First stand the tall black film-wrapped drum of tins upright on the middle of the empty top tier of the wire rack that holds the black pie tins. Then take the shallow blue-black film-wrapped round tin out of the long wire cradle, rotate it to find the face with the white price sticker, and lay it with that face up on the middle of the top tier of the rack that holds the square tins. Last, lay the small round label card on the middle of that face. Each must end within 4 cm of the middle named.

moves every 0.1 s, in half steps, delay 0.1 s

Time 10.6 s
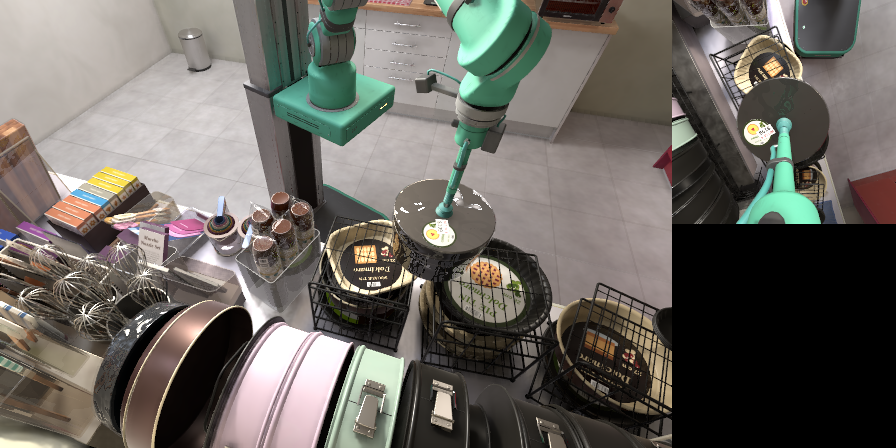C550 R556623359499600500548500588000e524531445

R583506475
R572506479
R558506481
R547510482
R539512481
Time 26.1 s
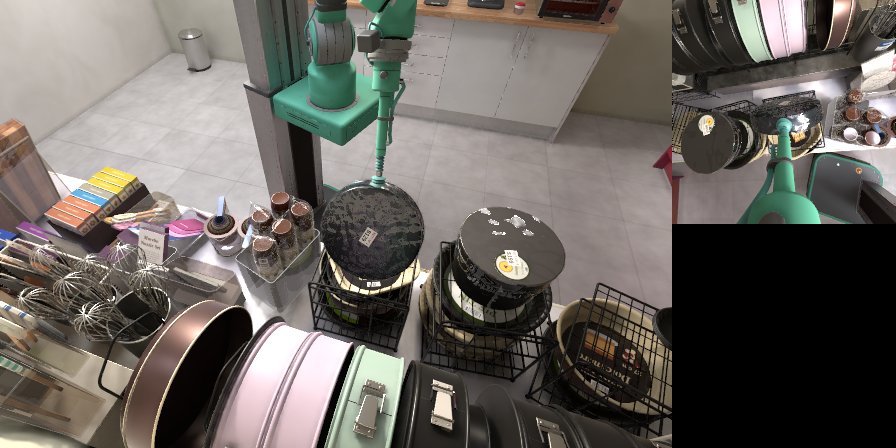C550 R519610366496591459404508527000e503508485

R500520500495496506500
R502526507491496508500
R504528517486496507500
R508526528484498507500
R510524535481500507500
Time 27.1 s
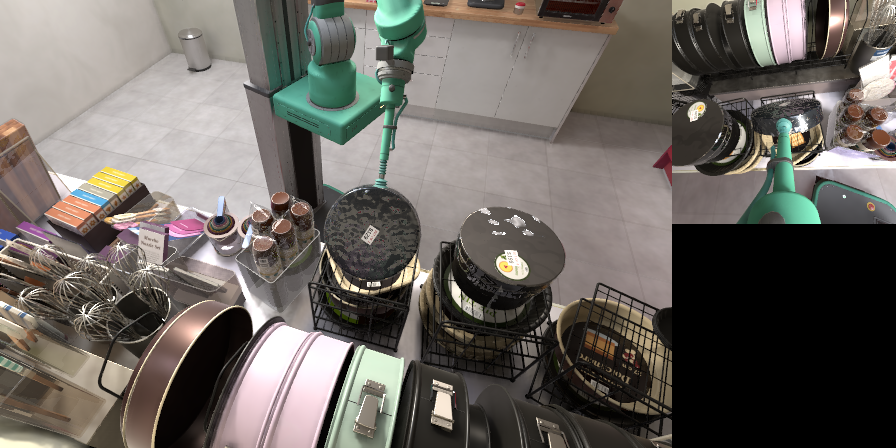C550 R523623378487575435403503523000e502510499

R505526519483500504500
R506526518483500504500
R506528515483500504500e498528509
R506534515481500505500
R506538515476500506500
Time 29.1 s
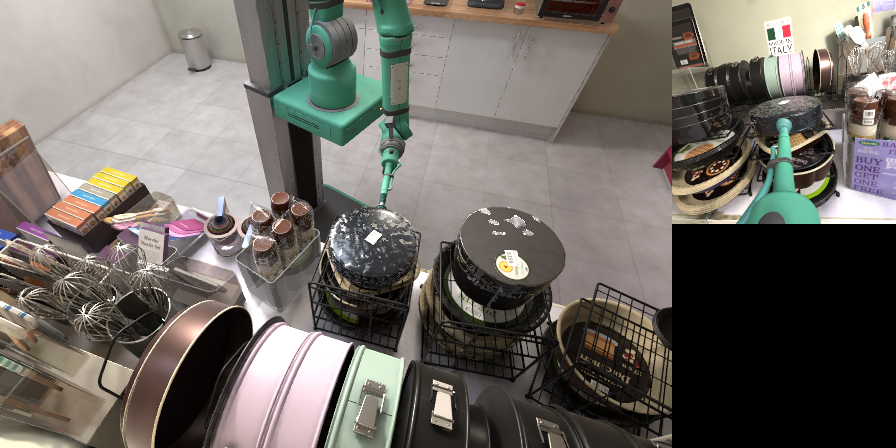C550 R526657390477509403403499523000e528556479

hold
R498504499
hold
R498504499502498501530
hold
R498504499502500501500
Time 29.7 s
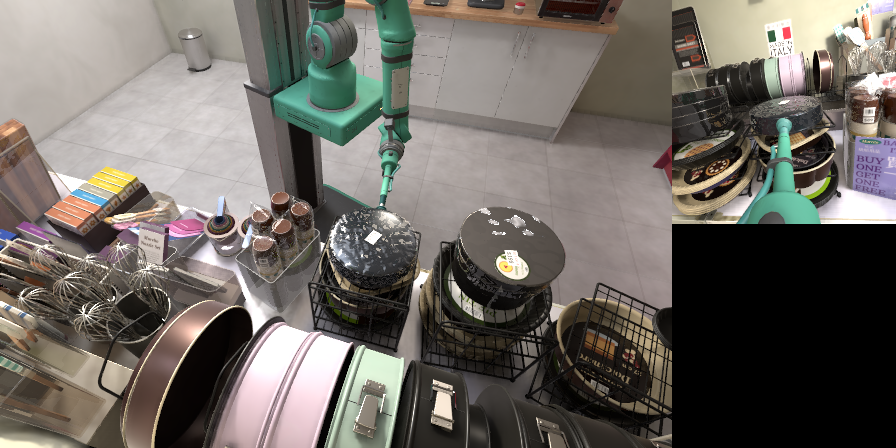C550 R526657390478508403402499522000e528557479

hold
hold
hold
hold
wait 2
R502496504
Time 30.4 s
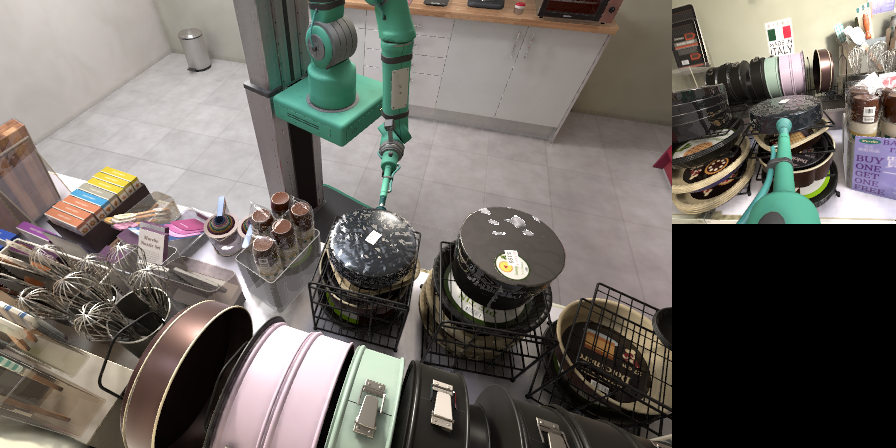C550 R526658390478509403402498522040e529557479

R504492514
R508482522501500498500
R512474526505502497500
R522462511512506492500
R532454490520510485500
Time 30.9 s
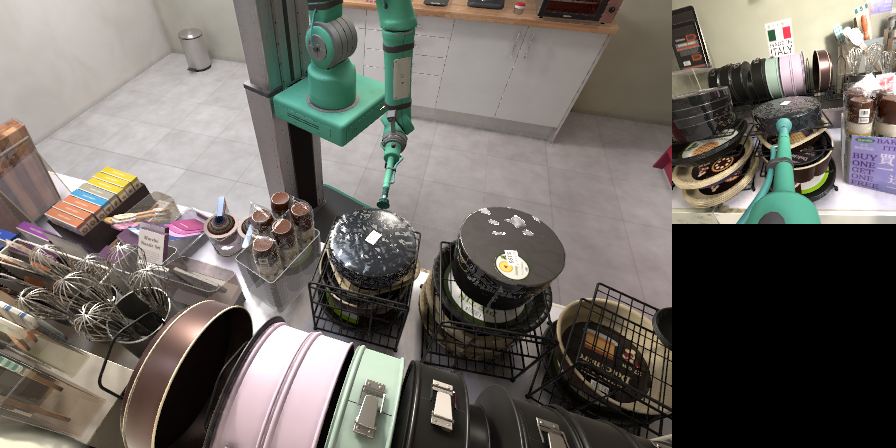C550 R530652395477514404403500524040e527549485

R540446471529514480500
R546440460535516477500
R546440457535518477500
R545442459534516478500
R545446459534514478500
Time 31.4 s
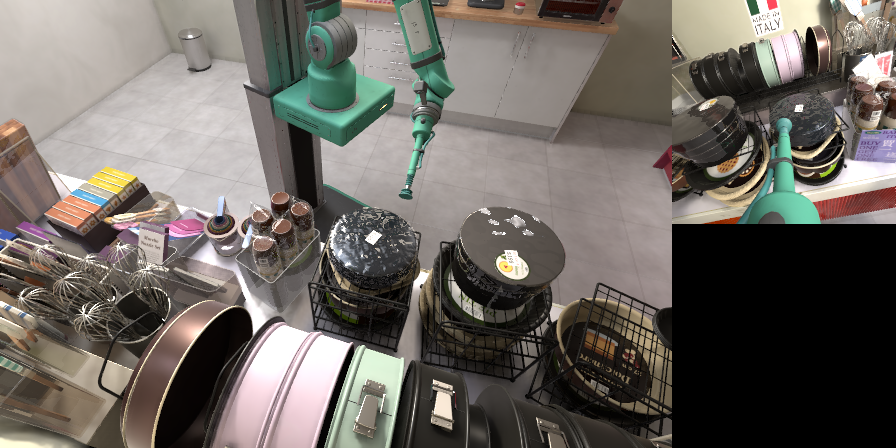C550 R542637385470546416408510539040e518528490

R542450459532514477500
R540452461531514479500
R542456459531514479500
R541464456531514479500
R543470455531514479500
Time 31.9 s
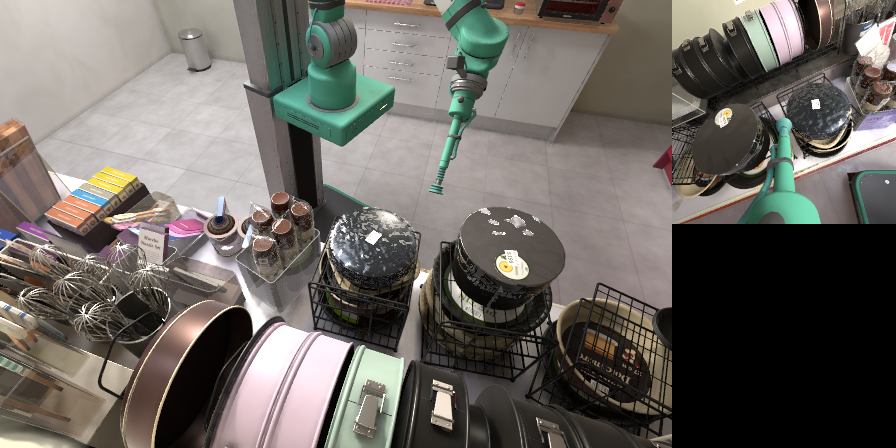C550 R553625374472573438417514554040e520520484

R542476452531514479500
R544482451529512480500
R541488451527510481500
R537492455525510482500
R533494457523510482500
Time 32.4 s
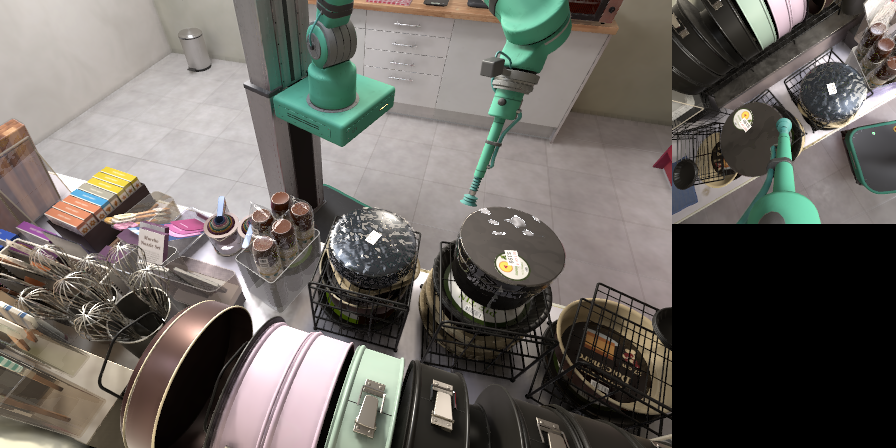C550 R565620360481591463427512567040e527524465

R533496457521510484500
R531496463519508487500
R528498466516508487500
R527496468516508487500
R523496467516508487500
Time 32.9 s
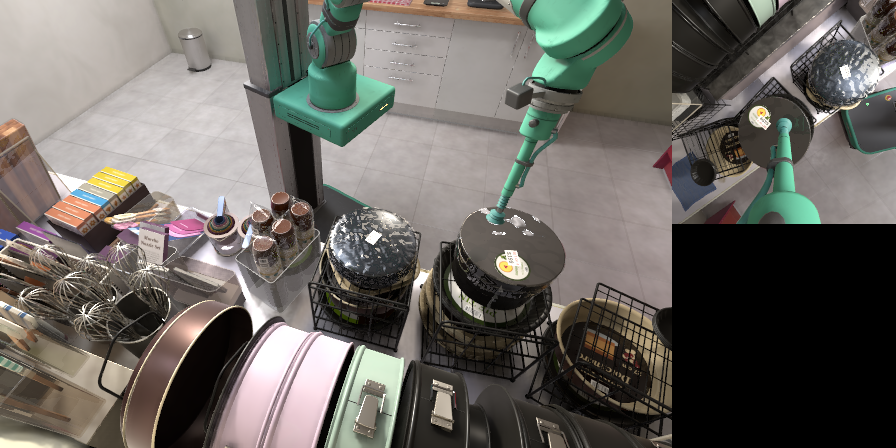C550 R573619350491598482434508575040e533536447

R523498470515506489500
R520496473513506490500
R518498476510506491500
R515498479509504492500
R513496485508504494500
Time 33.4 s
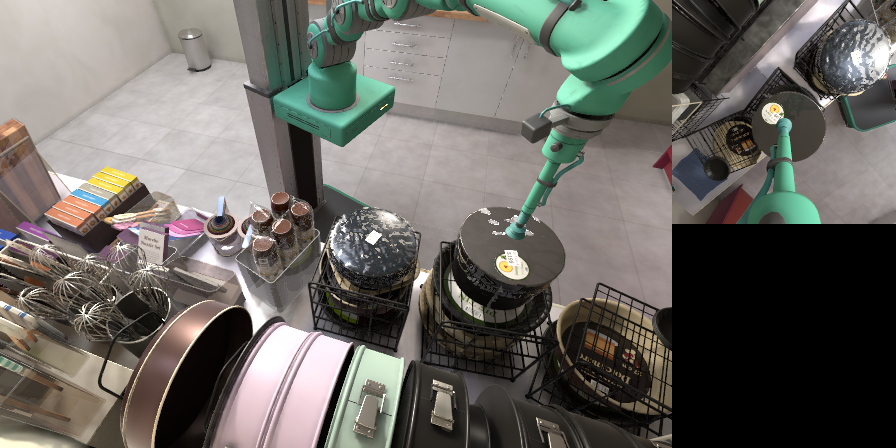C550 R579619342499600494439504579040e537553432

R508498491507502495500
hold
R500496500
hold
hold
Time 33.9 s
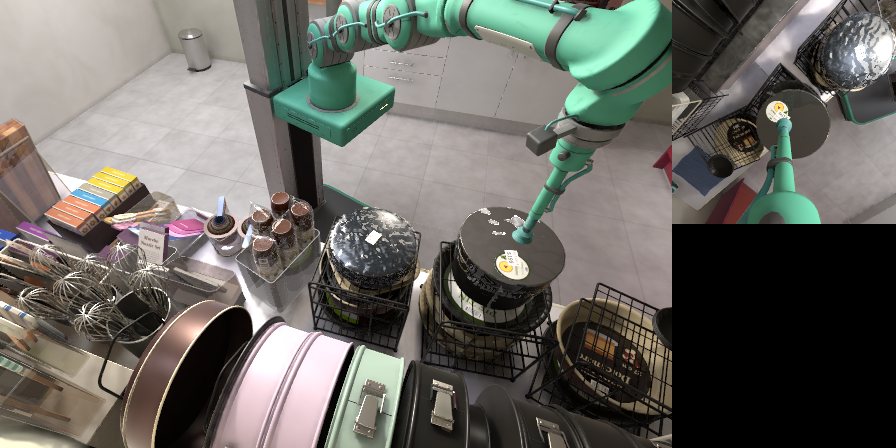C550 R580619341501600497439503580040e538561428

hold
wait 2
R497496503
R498496506
R498494506
hold
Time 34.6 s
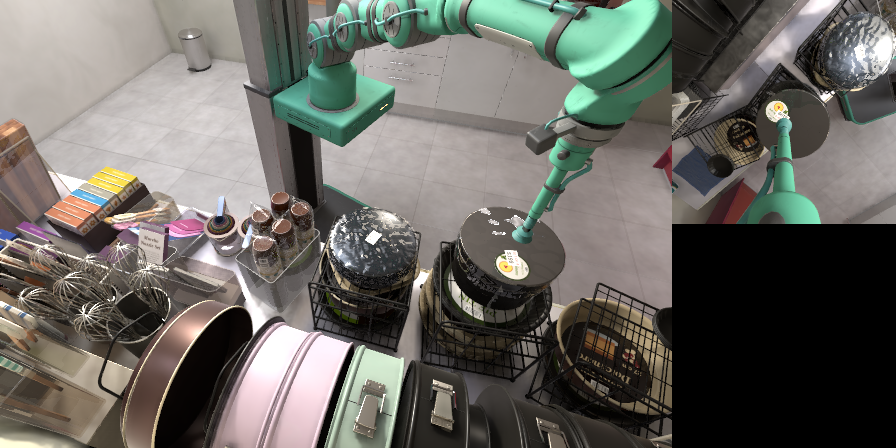C550 R580619341501600497439503580040e537559429

hold
R497506500500500500460
R495514496
R492526488
R490536484
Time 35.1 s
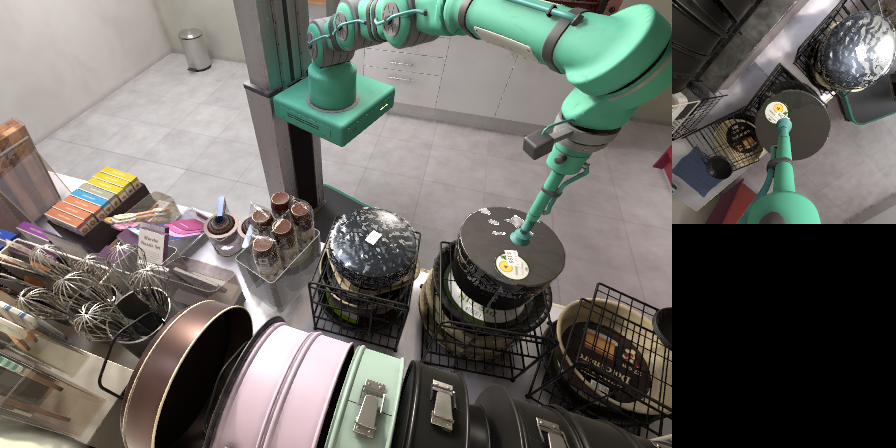C550 R579622340501600497439503580040e537561428

R493536486
R495530491
R495524493
R496520499
R497516500
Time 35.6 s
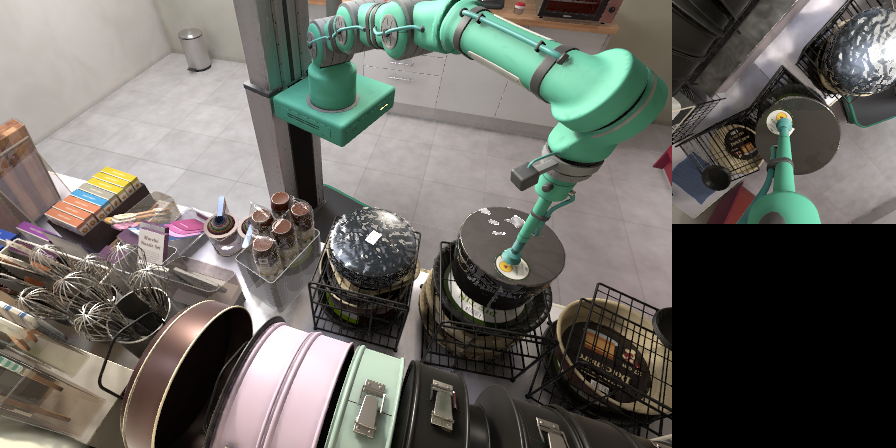C550 R578631337501600497439503580000e537564426

R499512502
R499506502
R499500502
hold
hold
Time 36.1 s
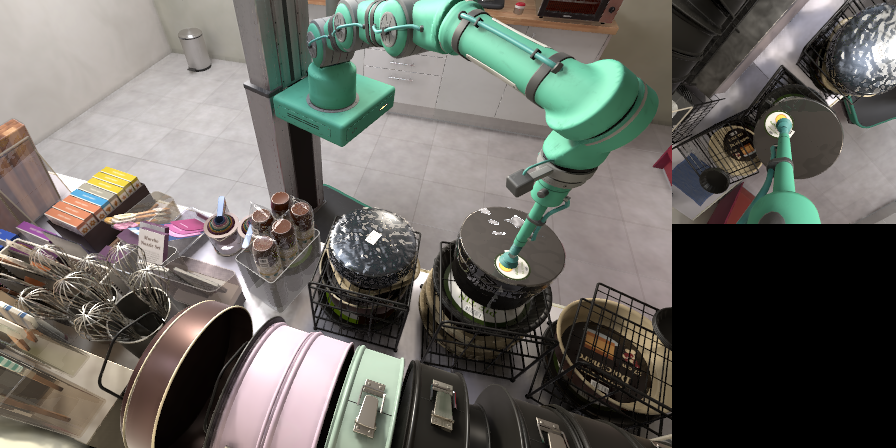C550 R578633337501600497439503580000e536564426

R497492503
R496482505
R492468509
R484460516
R472464521
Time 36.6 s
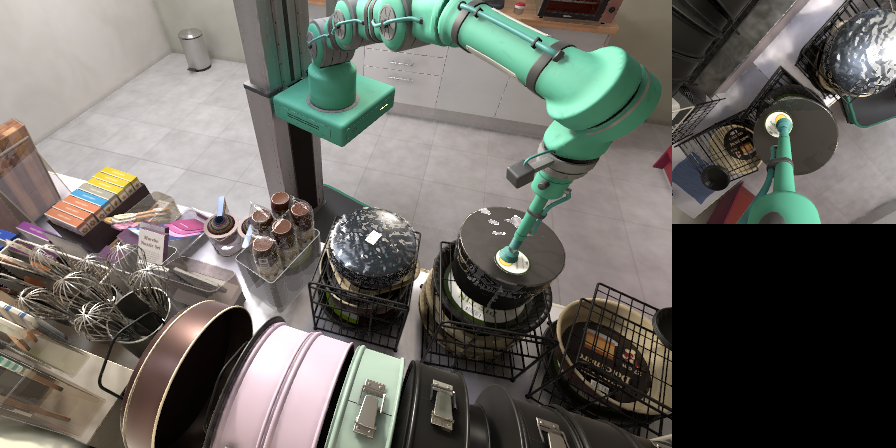C550 R576628339501600497439503580000e535558429

R467474524
R472484521
R480490515
R491496508
Re499502504
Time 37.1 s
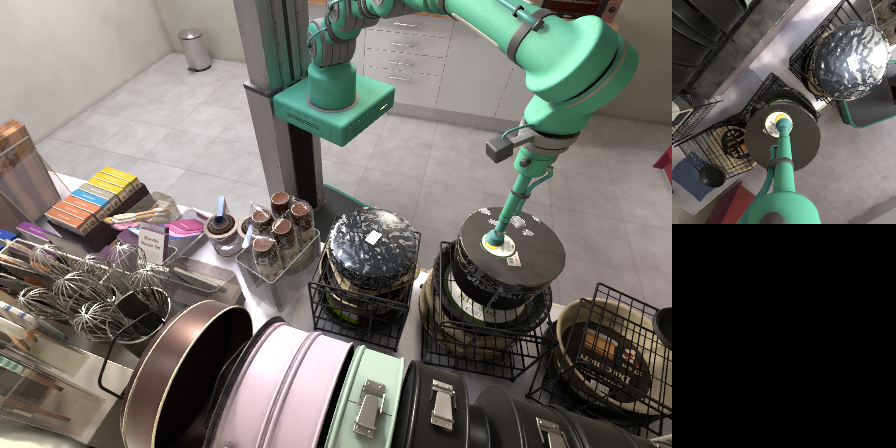C550 R570624344501600497439503580000e531548434

R499498502
hold
R497498500500502500500
R491500505
R480502512500504500500
